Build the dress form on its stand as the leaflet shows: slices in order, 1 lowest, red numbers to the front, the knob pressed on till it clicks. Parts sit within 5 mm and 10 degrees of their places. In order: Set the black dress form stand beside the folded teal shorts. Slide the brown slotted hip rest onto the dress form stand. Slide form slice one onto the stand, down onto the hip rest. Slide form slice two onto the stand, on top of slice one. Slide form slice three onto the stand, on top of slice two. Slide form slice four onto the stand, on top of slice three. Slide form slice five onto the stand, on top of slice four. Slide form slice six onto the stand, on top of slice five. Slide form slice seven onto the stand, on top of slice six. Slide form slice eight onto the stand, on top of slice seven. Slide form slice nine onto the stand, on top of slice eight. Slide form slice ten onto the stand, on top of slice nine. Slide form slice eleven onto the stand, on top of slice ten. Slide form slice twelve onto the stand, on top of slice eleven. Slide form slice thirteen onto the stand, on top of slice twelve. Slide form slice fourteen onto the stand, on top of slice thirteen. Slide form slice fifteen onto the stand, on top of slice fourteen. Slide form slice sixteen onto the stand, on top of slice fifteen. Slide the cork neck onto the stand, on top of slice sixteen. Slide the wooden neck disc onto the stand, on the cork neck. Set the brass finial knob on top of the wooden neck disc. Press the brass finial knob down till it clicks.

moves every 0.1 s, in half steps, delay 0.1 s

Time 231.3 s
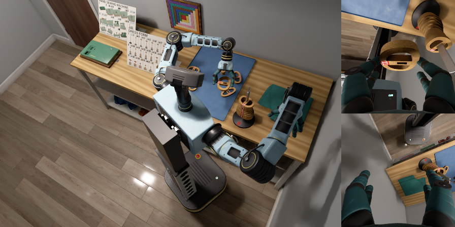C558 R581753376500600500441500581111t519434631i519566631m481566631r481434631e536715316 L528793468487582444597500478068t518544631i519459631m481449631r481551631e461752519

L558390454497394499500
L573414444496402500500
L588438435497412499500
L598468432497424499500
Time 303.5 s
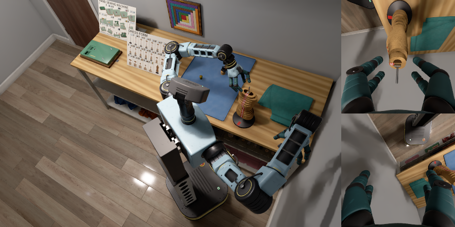C558 R580753347500600500451500587111t519434631i519566631m481566631r481434631e529715293 L550790460542581459567503574060t519538631i519461632m481462631r481538631e456762509

L469558615502460503500
L482572613503456505500
L489580612503454505500
L490582611503452505500
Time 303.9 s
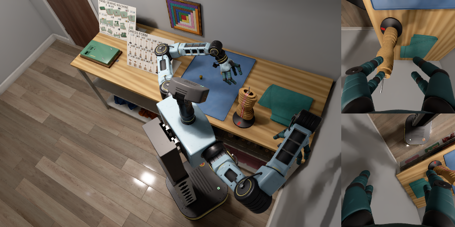C558 R580752347500600500451500587111t519434631i519566631m481566631r481434631e529715293 L544797478548582468551503586059t519538631i519462631m481462631r481538631e443764508

L490582611503452505500
L490582611503452505500
L493582611502452503500
L493584611502452503500
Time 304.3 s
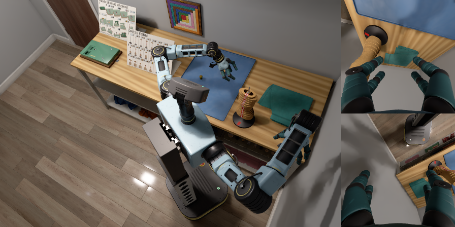C558 R580752347500600500451500587111t519434631i519566631m481566631r481434631e529715293 L543810497552583482528504596059t519538631i519462631m481462631r481538631e437766507

L493584611502452503500
L493582611505452504500e511508502
L493582611505452504500
L493582611505450504500
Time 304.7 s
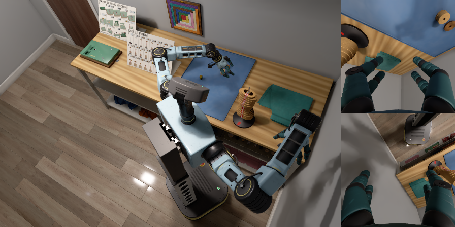C558 R580752347500600500451500587111t519434631i519566631m481566631r481434631e529715293 L542824515553585496502504600059t519538631i519462631m481462631r481538631e437768507

L495582610503450505500
L495582610503452505500
L495582608502452503500
L494580601504456502500
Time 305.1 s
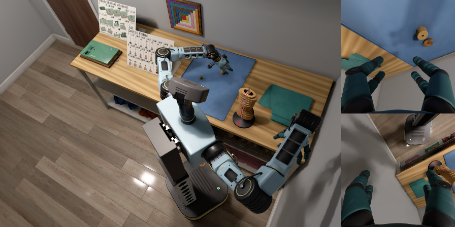C558 R580752347500600500451500587111t519434631i519566631m481566631r481434631e529715293 L541837533550586511475502597059t519538631i519462631m481462631r481538631e442770508

L493576590504462502500
L492566569504472502500
L494550549503480501500
L496530527
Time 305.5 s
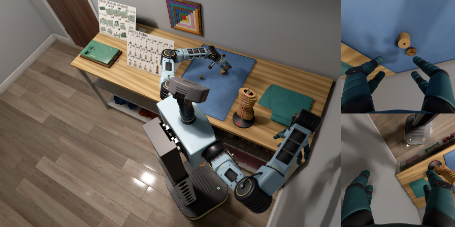C558 R580752347500600500451500587111t519434631i519566631m481566631r481434631e529715293 L540850549545587522455501589059t519538631i519462631m481462631r481538631e449775508

L498514511
hold
hold
hold
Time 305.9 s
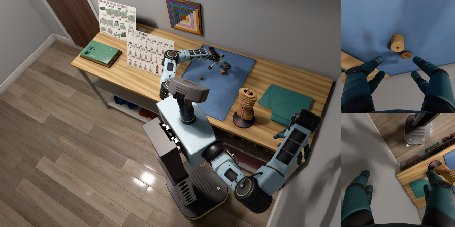C558 R580752347500600500451500587111t519434631i519566631m481566631r481434631e529715293 L539854553544587524451500587059t519538631i519462631m481462631r481538631e451777508

hold
hold
L501498497
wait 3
L500514496t500495500i500505500m500505500r500495500
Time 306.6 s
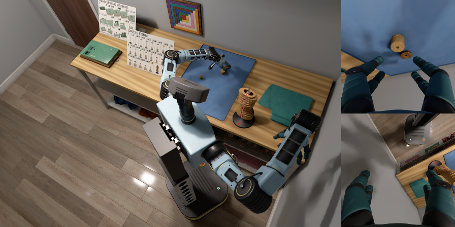C558 R580752347500600500451500587111t519434631i519566631m481566631r481434631e529715293 L539854553544587525451500587059t519538631i519462631m481462631r481538631e452777508

L498530494
L498544494t500495500i500505500m500505500r500495500
L500546496t500492499i500513498m500513498r500487498
L498546497t500499500i500501500m500502500r500499500
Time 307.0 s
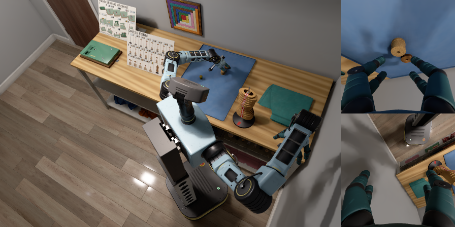C558 R580752347500600500451500587111t519434631i519566631m481566631r481434631e529715293 L539859552544587524451500587049t519533631i519467631m481467631r481533631e453778507

L499538498i500499500m500499500r500501500e518512495
L497526499i500496501
L499512498501500502500
hold
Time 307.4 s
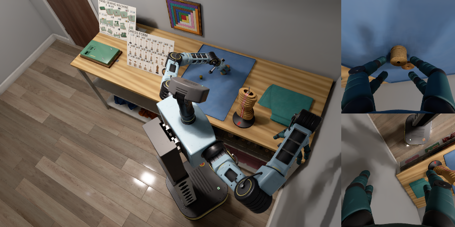C558 R580752347500600500451500587111t519434631i519566631m481566631r481434631e529715293 L539865552544587524451500587047t519532631i519468631m481469631r481532631e455781507

hold
hold
Lt500491500i500508500
Li500513500
Li500513500
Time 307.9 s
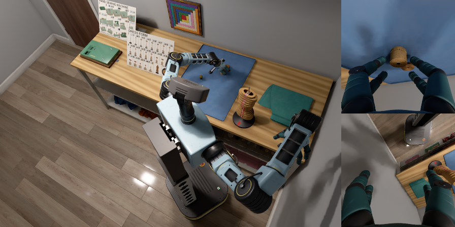C558 R580752347500600500451500587111t519434631i519566631m481566631r481434631e529715293 L539865552543587525451500587045t519530631i519469631m481468631r481532631e456781507

Li500510500
Lt500498500i500507500
Lt499497500i500509499
Lt499495499i500512498
